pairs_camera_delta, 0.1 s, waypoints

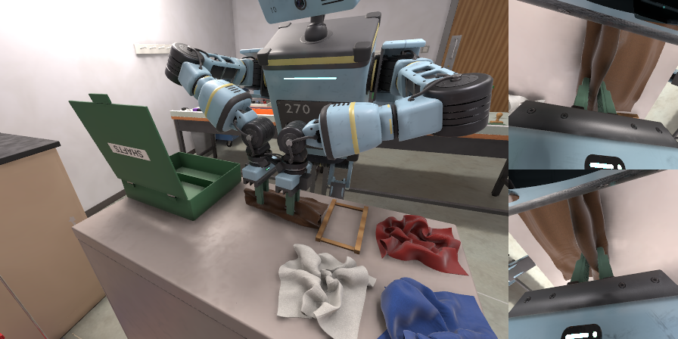R 26 87 707, 7 89 46, -58 41 -70, 16. L 108 109 654, 5 90 44, 58 -38 72, 16. Base. Camera 420, -5 -90 -44

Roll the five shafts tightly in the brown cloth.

R: position x=-2 y=-3 z=-4 rotation rx=+0.0 ry=-0.3 rz=+0.5 grip=-6 | L: position x=+0 y=-4 z=-2 rotation rx=+0.2 ry=+0.5 rz=-0.2 grip=-7 | base forward=+0 left=+1 turn_left=+0.0
